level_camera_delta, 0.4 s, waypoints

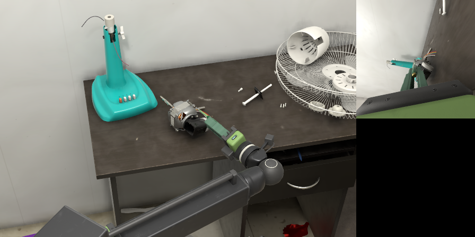R 84 1241 1298, -61 3 79, 33 92 21, 11. Camera 1314, -1 68 73, 100 1 0

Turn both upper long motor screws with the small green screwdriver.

R501497497498500506489
